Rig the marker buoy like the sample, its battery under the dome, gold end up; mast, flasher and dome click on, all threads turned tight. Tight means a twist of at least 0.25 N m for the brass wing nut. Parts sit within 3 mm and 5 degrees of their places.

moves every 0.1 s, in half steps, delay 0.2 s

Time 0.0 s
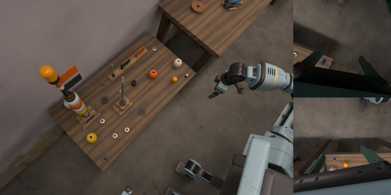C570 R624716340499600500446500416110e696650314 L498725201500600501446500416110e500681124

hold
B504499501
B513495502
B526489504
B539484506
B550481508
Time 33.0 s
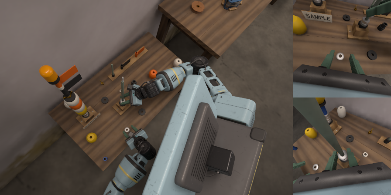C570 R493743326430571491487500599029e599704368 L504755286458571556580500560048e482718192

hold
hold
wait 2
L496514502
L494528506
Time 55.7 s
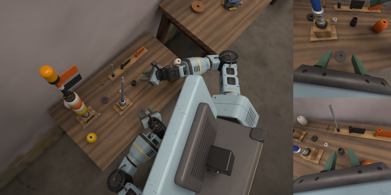C570 R522740366432570522531499595036e634691370 L527755314468571563589500545062e497723219

L495544510
L497538510
L497528508
L498514504
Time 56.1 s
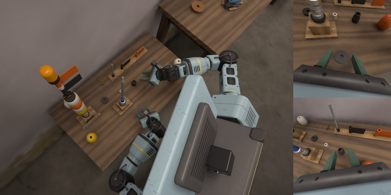C570 R522740366433570522531499595036e634691370 L526764316468571563589500545062e499725219

hold
hold
L500500500500500500476
hold
hold
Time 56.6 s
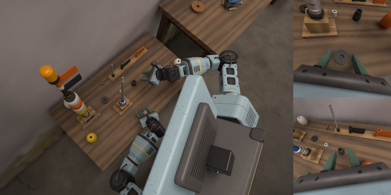C570 R522740366432570522531499595036e634691370 L525766317468571563589500545062e500726219

hold
hold
hold
L498472500500500500495
L492442499
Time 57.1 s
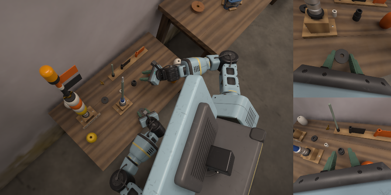C570 R522740366432570522531499595036e634691370 L525766317468571563589500545042e500726219

L468422500
L446416498
L432410495
L432410495
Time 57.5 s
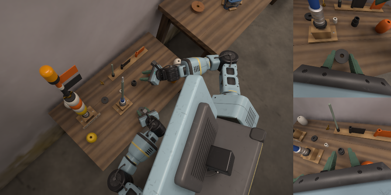C570 R522740366432570522531500595036e634691370 L524759317468571563589500545042e496722219

L436408495
L442404494
L448400492
L454398493500498500500
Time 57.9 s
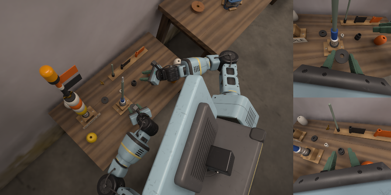C570 R522740366432570522531500595036e634691370 L509737316468571563589500545042e486711216

L464394493
L472392492
L483390491
L493390489
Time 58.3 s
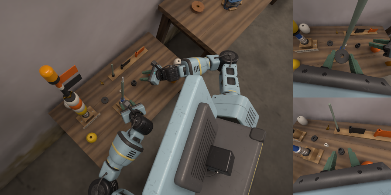C570 R522740366432570522531499595036e634691370 L499715314468571563589500546042e480699216

L499388492
L502388494
L504388498
L506388500
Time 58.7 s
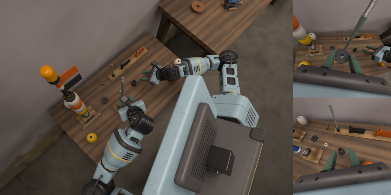C570 R522740366432570522531499595036e634691370 L497691312468571563589500545042e477685218

L510390505
L513396509502500500500
L513416511
L509442511
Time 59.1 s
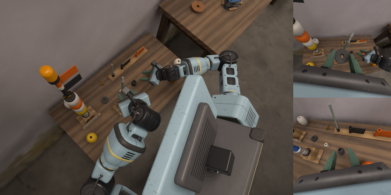C570 R522740366432570522531499595036e634691370 L499667312468571563589500545042e478669223

L505466508
L502482506
L502492504
hold
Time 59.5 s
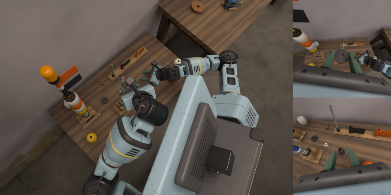C570 R522740366432570522531499595036e634691370 L501654313468571563589500545042e482660227

L500500500
hold
hold
L488502521
L477506542
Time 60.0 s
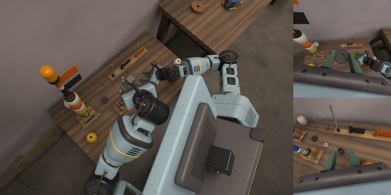C570 R522740366432570522531499595036e634691370 L501653314468570563589500545042e482659228

L470514554
L472524550
L484540531
L495552512
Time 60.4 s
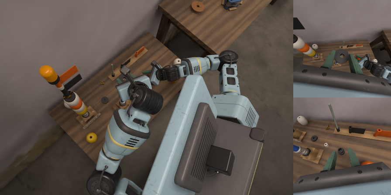C570 R522740366433570522531499595036e634691370 L497655323468571563589500545042e484659231

L500552500
L500548500
L500548500
L500554500
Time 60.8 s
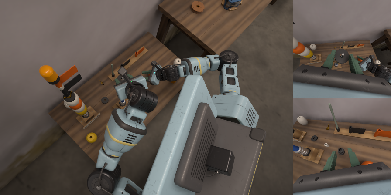C570 R522740366432570522531499595036e634691370 L495664326468570563589500545042e484665231

L500574500e495554492
L500596500
L500608500
L500610498
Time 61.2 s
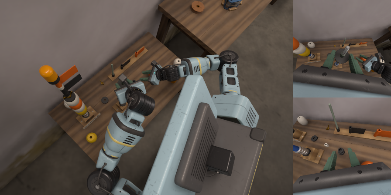C570 R522739366432570522531499595036e634691370 L495679326468570563589500545042e482674229

L500610500
L500612500
L500612500
L500608500
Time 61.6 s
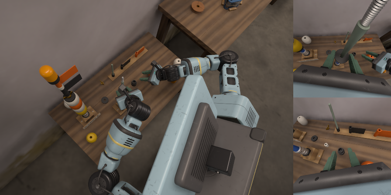C570 R522740366433570522531500595036e634691370 L495702326468570563589500546042e482688225

L500592500
L502572500
L500548500
L500534498498500500518
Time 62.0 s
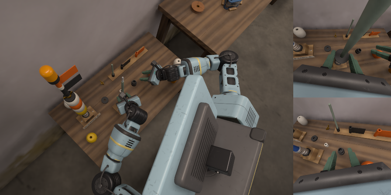C570 R522740366433570522531499595036e634691370 L495724326468570563589500546042e483700221

L500518498
L500506500
hold
hold
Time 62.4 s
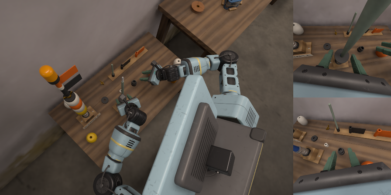C570 R522740366432570522531499595036e634691370 L495730326468571563589500546060e484704220

hold
R497500492500500500538 L509490481
R493500479 L519478461
R487498463 L520460441
R482500447 L515444431
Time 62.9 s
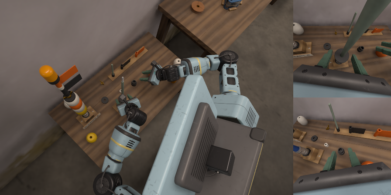C570 R522740365433570522531500595044e633691370 L496729325468571563589500546060e484704220

R473500424 L499430432
R466500407 L482422437500500500500
R461500401 L474416440
R461502399 L474416440
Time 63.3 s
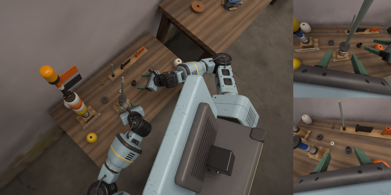C570 R518740354433570522531500595074e627699370 L498718311468571563589500545060e478700212

R459502401 L474418442e477464460
R459502401 L474418442
R455504403 L474418442
R455504403 L476416440
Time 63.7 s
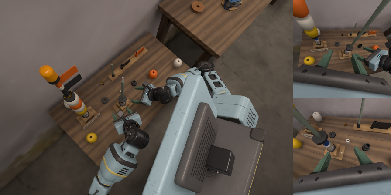C570 R510740332433571522531499595074e609714364 L493700298468570563589500545060e473692203

R451506402500496500500 L476418440
R447510404498490500500 L476418442
R440514412498486500500 L474422444
R434516417500482500500 L478428448
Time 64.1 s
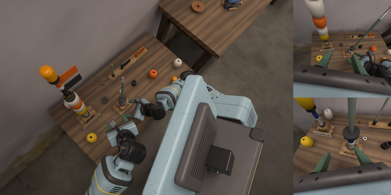C570 R500741311433571521530499596074e588724352 L488683285468570563589500545060e469682194

R423518424500480500500 L483444461
R417520432500478500500 L488462473
R412520440500476500500 L491478483
R410518441498474500500 L497488492
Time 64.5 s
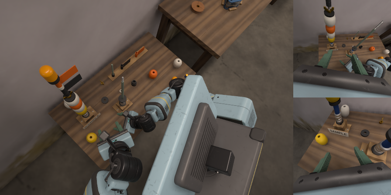C570 R487744295431571514520499598074e573727341 L484669275468570563589500545060e468674186

R410514445498472502500 L498494498
R415510452498474502500
R434506463500480500500
R456502475500486500500
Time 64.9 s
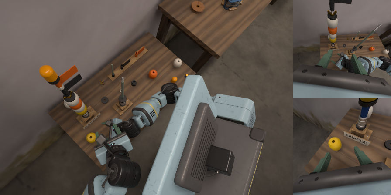C570 R466749281430571500500500600074e560723332 L482665272468571563589501545060e467672184

R473502488500492500500
R486502495498496500500
R494500500
hold
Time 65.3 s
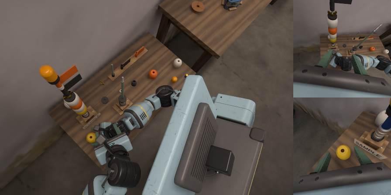C570 R456749275430571492489500599074e553720327 L482664272467571563589501545060e467672184

hold
R500500500
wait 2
R492512499
R486526499502498502500
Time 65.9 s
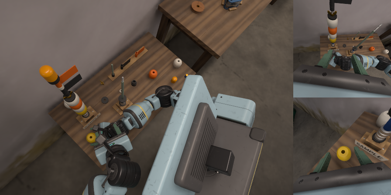C570 R454750274430571491488501599074e553719326 L482664272467571563589501545060e467672184

R484538499
R488542499
R492544497
R496544498
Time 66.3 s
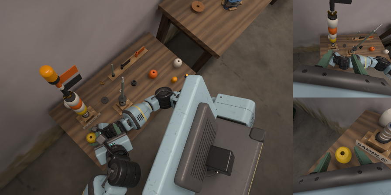C570 R452755274430571491487500599074e552720325 L482665272467571563589501545060e467672184

R496534500
R498524500
R500514500
hold
